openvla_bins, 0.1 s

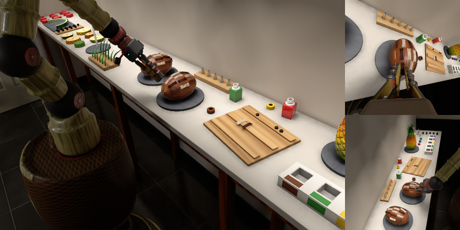R -59 -170 1228, 71 65 26, 43 -12 -90, 11. Base. Camera 1510, -11 -83 -55

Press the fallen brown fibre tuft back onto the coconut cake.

128 128 128 128 128 128 17 128 128 128
